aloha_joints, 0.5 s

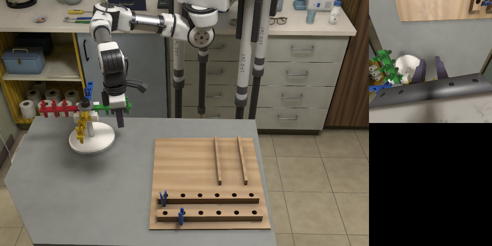R joints 58 104 -84 100 -75 94 -84, 735 -54 205, -1 0 -100, 79 61 -1, 24. Torso joints 677. Base. Camera 1532 569 1030, -69 -34 -64, -44 90 0
[1.012, 1.810, -1.458, 1.752, -1.307, 1.643, -1.468, 0.22, 0.677, 0.000, 0.000, 0.000]

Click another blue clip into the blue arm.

[0.685, 1.768, -1.554, 1.546, -1.366, 1.598, -1.423, 0.22, 0.677, 0.000, 0.000, 0.000]
